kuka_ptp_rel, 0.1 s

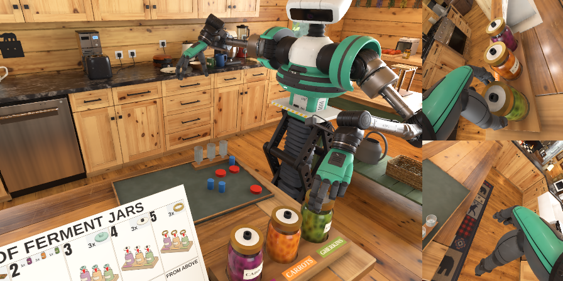R joints 93 64 -73 121 -110 88 -122, 432 -214 1272, -1 -1 -100, 100 -7 0, 96, tips 15 -12 123, 21 106 124, 4 106 125, -13 107 122, -28 104 102. L joints -11 58 16 115 41 -76 36, 409 446 1081, 0 -1 -100, -93 -38 0, 77, tips 15 -1 124, 24 -93 125, 7 -93 125, -10 -40 64, -22 -40 57. Torso joints 421. Base. Camera 966 781 1547, -47 -75 -46, -85 53 1

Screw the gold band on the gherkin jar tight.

L: PTP_REL {A1 4.63, A2 -1.21, A3 -4.55, A4 -0.40, A5 -4.81, A6 -6.33, A7 8.58}
L: SET_little({little_x 1.0, little_y 0.3, little_z 1.2})
